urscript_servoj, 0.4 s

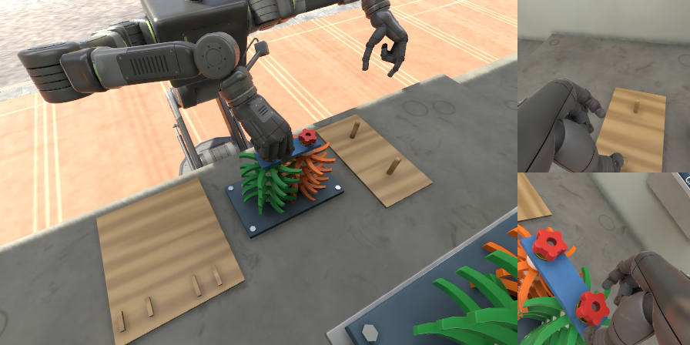R joints 120 27 -93 90 -96 67 -139, 585 -34 201, 0 0 -100, 90 43 0, 35, tips 15 13 124, 15 81 125, 6 44 74, -10 40 66, -21 39 59. L joints 136 84 -100 121 77 -75 84, 486 352 234, 29 -41 -87, -81 -58 0, 33, tips 15 -14 124, 15 -80 125, 7 -43 74, -10 -40 66, -21 -39 60. Torso joints 174. Base. Camera 905 -223 626, -54 26 -80, 46 89 -1
servoj([2.0959, 0.4705, -1.6232, 1.5634, -1.6670, 1.1689, -2.4267]) # right
rq_move(163) # right
set_thumb([0.015, 0.013, 0.124]) # right
set_index([0.015, 0.081, 0.125]) # right
set_middle([0.006, 0.044, 0.074]) # right
set_ring([-0.010, 0.040, 0.066]) # right
set_little([-0.021, 0.039, 0.059]) # right
servoj([2.3781, 1.4611, -1.7399, 2.1105, 1.3522, -1.3019, 1.4727]) # left
rq_move(168) # left
set_thumb([0.015, -0.014, 0.124]) # left
set_index([0.015, -0.080, 0.125]) # left
set_middle([0.007, -0.043, 0.074]) # left
set_ring([-0.010, -0.040, 0.066]) # left
set_little([-0.021, -0.039, 0.060]) # left
set_torso([0.174])
set_base([0.000, 0.000, 0.0000])

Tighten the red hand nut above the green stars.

servoj([2.1901, 0.3804, -1.7247, 1.6071, -1.7815, 1.3585, -1.8615]) # right
rq_move(192) # right
set_thumb([0.015, 0.019, 0.124]) # right
set_index([0.015, 0.074, 0.125]) # right
set_ring([-0.010, 0.040, 0.065]) # right
servoj([2.3787, 1.4599, -1.7393, 2.1095, 1.3528, -1.3026, 1.4726]) # left
set_base([0.000, 0.000, 0.0002])
